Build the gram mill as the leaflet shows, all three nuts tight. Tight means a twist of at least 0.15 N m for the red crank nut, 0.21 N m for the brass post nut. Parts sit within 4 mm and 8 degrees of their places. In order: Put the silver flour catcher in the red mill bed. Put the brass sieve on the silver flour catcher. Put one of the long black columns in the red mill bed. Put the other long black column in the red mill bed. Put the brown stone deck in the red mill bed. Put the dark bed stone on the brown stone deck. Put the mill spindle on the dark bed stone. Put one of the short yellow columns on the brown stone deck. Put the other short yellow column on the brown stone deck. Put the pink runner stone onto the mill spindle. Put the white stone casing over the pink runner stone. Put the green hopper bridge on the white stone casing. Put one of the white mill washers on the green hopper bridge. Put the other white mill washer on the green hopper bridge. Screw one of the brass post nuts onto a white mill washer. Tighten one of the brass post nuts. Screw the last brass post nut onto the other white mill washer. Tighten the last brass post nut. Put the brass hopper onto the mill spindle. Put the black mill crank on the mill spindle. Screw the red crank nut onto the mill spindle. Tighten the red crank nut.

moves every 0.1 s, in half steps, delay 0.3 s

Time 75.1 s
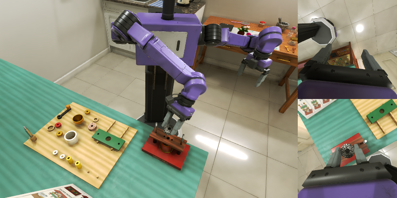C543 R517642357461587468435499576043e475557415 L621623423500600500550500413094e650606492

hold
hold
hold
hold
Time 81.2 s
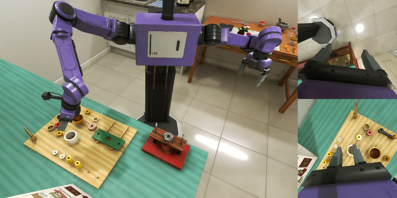C543 R397647366451587489477500597034e403557442 L621623423500600500550500413094e650606492

R400518508500510502500
R402518508500510500500e478532512
R402516508500512500500e480532510
R402516508500512500500
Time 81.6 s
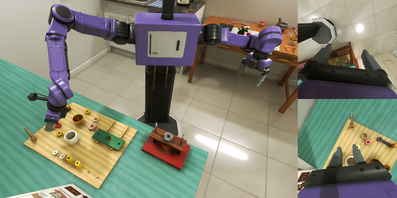C543 R382650367451587491482500598034e399561444 L621623423500600500550500413094e650606492

R400516508500512502500
R402516508498512502500
R408514506498510502500
R420512506498508500500
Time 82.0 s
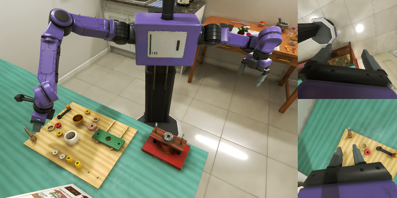C543 R367652368451587495488500599034e397566445 L621622423500600500550500413094e650606492

R444508505500506500500
hold
R486502500
R496500500
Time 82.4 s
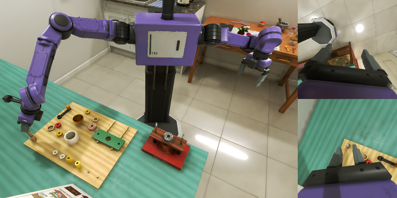C543 R356654369450587496493500600034e396568445 L621623423500600500550500413094e650606492

hold
hold
R500516500
R500532500e500516492
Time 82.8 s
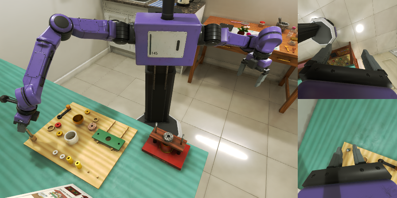C543 R353655369450587497494500600034e396569444 L621623423500600500550500413094e650606492

R502544500
R502546498
R500544500
R500538500
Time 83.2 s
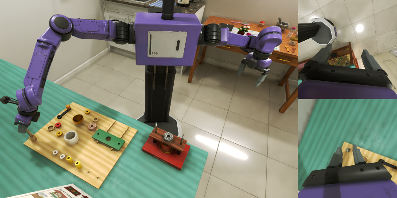C543 R353658369450587497494500600034e396571443 L621622423500600500550500413094e650606492

R500526500
hold
hold
R500500500498500500466
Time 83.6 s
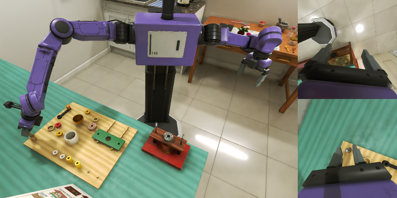C543 R353664369450587497494500600034e397573441 L621623423500600500550500413094e650606492

R500500500
hold
R500500500500500500500
hold
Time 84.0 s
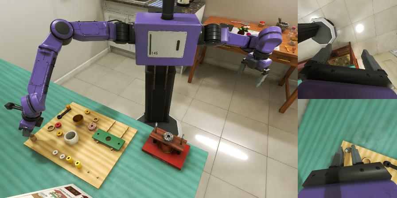C543 R353665369450587497494500600013e397573441 L621623423500600500550500413094e650606492

hold
R500484500
R500468500
R500442500
R508424500
R538416497500494500500e491466536
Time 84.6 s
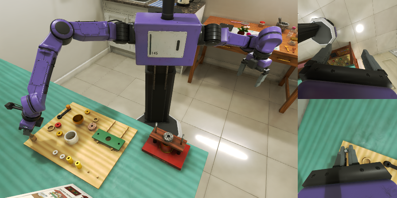C543 R353664369450587497494500600013e397573441 L621623423500600500550500413094e650606492

R576418494500486500500
R614432491500480500500
R638446491500476500500
R652462491502474500500e514458508
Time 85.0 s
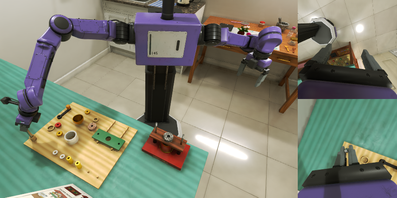C543 R355654369450587496493500600013e396568446 L621622423500600500550500413094e650606492

R658470488502472500500e520460498
R660478488502472500500e524464487
R662482488500472500500e532462477
R662484488500472500500e537462471
